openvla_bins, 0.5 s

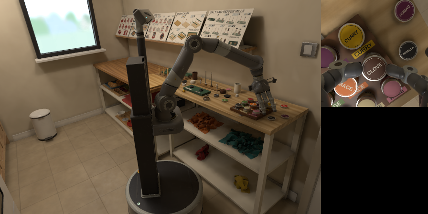R 663 -15 1366, 33 89 32, -9 37 -93, 38, tips 0 -32 159, 30 96 176, 0 29 161, -30 97 175. Base. Camera 675, -8 -90 -42

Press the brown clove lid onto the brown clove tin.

129 132 130 128 128 128 38 128 134 126 128 133 126 128 119 123 128 131 126 128 128 128
